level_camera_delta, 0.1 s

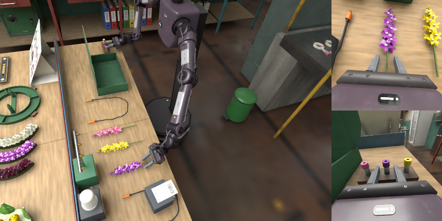R -404 1139 1631, -92 17 -35, -36 0 93, 40. L -6 1170 585, -63 74 -24, -36 0 93, 40. Base. Camera 1187, 7 76 64, 100 -9 0

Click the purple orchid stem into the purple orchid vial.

R500500500500500500460 L499500499500500499460 B500500500
